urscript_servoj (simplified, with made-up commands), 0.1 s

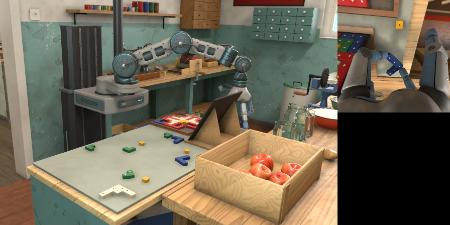R joints 13 -50 59 55 0 66 -13, 640 271 61, 0 0 -100, 65 76 0, 51, tips 0 -35 157, 105 0 152, 0 35 157, -106 0 152. Torso joints 587. Base. Camera 1306 -1052 507, -61 74 -28, 77 64 3
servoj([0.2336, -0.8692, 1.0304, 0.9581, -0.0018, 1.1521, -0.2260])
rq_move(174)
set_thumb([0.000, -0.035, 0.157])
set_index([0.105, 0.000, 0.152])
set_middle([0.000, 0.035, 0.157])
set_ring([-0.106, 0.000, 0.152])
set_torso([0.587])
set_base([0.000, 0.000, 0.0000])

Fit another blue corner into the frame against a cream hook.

servoj([0.2291, -0.8680, 1.0311, 0.9574, -0.0016, 1.1522, -0.2140])
rq_move(198)
set_thumb([0.000, -0.030, 0.156])
set_index([0.099, 0.000, 0.155])
set_middle([0.000, 0.026, 0.155])
set_ring([-0.108, 0.000, 0.150])
set_base([0.000, 0.000, 0.0001])
